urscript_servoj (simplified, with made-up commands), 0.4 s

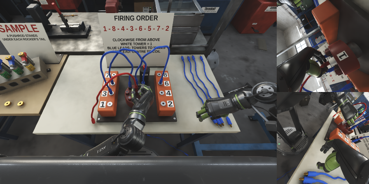R joints 60 92 -86 119 -63 54 99, 279 -321 911, 1 -1 -100, 0 100 -1, 40, tips 15 19 124, 24 74 125, 6 74 125, -10 40 66, -21 39 59. L joints 2 10 -63 130 -55 -66 -35, 379 4 1003, 89 42 -18, -42 91 1, 15, tips 16 -31 124, 24 -61 126, 6 -61 126, -10 -43 56, -22 -41 51. Torso joints 474. Base. Head 0 57. Camera 90 -3 1429, 54 0 -84, 0 -100 0
right: servoj([1.0398, 1.6019, -1.4986, 2.0712, -1.0957, 0.9358, 1.7285])
right: rq_move(148)
right: set_thumb([0.015, 0.019, 0.124])
right: set_index([0.024, 0.074, 0.125])
right: set_middle([0.006, 0.074, 0.125])
right: set_ring([-0.010, 0.040, 0.066])
right: set_little([-0.021, 0.039, 0.059])
left: servoj([0.0369, 0.1778, -1.0977, 2.2723, -0.9530, -1.1540, -0.6052])
left: rq_move(216)
left: set_thumb([0.016, -0.031, 0.124])
left: set_index([0.024, -0.061, 0.126])
left: set_middle([0.006, -0.061, 0.126])
left: set_ring([-0.010, -0.043, 0.056])
left: set_little([-0.022, -0.041, 0.051])
set_torso([0.474])
set_base([0.000, 0.000, 0.0000])
set_head([0.0003, 0.9991])

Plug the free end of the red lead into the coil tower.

right: servoj([1.0403, 1.6019, -1.4977, 2.0724, -1.0963, 0.9367, 1.7304])
right: set_index([0.024, 0.075, 0.125])
left: servoj([0.0500, 0.2865, -1.1187, 2.3577, -0.8621, -1.0872, -0.5865])
left: rq_move(130)
left: set_thumb([0.015, -0.016, 0.124])
left: set_index([0.024, -0.078, 0.125])
left: set_middle([0.006, -0.079, 0.125])
left: set_ring([-0.010, -0.042, 0.062])
left: set_little([-0.021, -0.040, 0.056])
set_base([0.000, 0.000, 0.0002])
